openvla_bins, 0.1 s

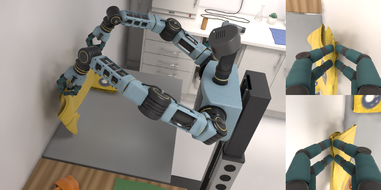R -258 -244 1491, -56 57 59, 81 53 25, 0, tips 19 -10 129, 19 6 128, -19 8 129, -19 -8 129. L -322 -22 1217, -57 57 59, -80 -54 -25, 0, tips 18 10 129, 19 -6 128, -19 -8 128, -19 8 129. Base. Camera 1152, 10 -76 -64

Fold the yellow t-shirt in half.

128 128 128 128 128 128 0 128 128 128 128 128 128 128 128 128 128 128 128 128 128 128 128 128 128 0 128 128 128 128 128 128 128 128 128 128 128 128 128 128 128
